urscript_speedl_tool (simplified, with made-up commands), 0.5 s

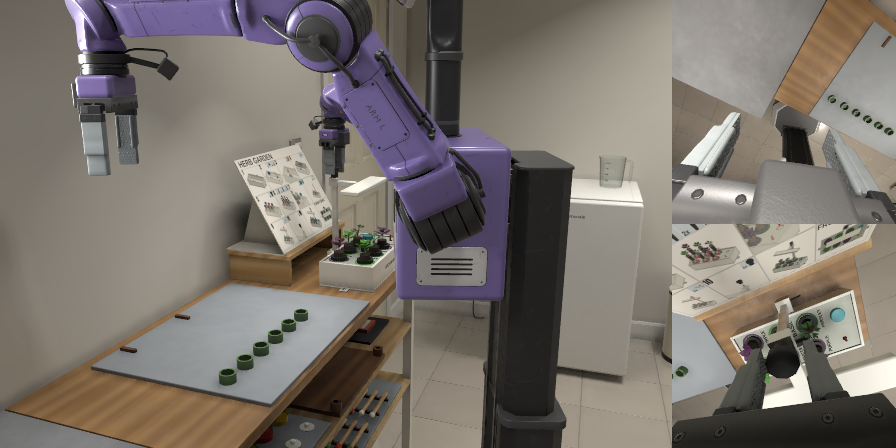R -7 299 1879, 0 100 -2, 55 1 83, 42. L -326 129 912, 0 100 0, 7 0 100, 94. Base. Camera 613, 0 24 97, 100 1 0

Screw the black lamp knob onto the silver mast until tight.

right: speedl(in_tool([0.000, -0.002, 0.001, 0.00, 0.01, 0.66]), a=5)
right: rq_move(189)
left: speedl(in_tool([0.000, 0.000, 0.000, 0.00, 0.00, 0.00]), a=5)
left: rq_move(0)
set_base([0.000, 0.000, 0.000])
